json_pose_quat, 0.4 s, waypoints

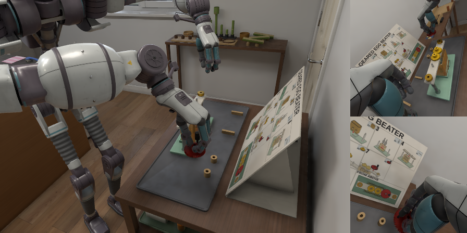R 747 21 157, 4 0 -100, 100 4 4, 9, tips 22 45 152, 33 74 154, 9 74 154. L 518 398 215, 0 0 -100, -91 41 0, 35, tips 21 -30 153, 34 -86 155, 9 -86 155. Base. Camera 1102 -403 605, -59 60 -54, 74 67 -6
{"right": {"position": [0.747, 0.021, 0.157], "rotation": [0.012, 0.691, 0.722, 0.013], "gripper": 0.009, "thumb": [0.022, 0.045, 0.152], "index": [0.033, 0.074, 0.154], "middle": [0.009, 0.074, 0.154]}, "left": {"position": [0.518, 0.398, 0.215], "rotation": [0.001, 0.544, -0.839, 0.000], "gripper": 0.035, "thumb": [0.021, -0.030, 0.153], "index": [0.034, -0.086, 0.155], "middle": [0.009, -0.086, 0.155]}, "base": [0.000, 0.000, 0.000]}

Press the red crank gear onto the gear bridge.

{"right": {"position": [0.694, 0.094, 0.197], "rotation": [0.013, 0.701, 0.713, 0.014], "gripper": 0.000, "thumb": [0.023, 0.050, 0.151], "index": [0.032, 0.070, 0.153], "middle": [0.009, 0.070, 0.153]}, "left": {"position": [0.517, 0.397, 0.215], "gripper": 0.036}}
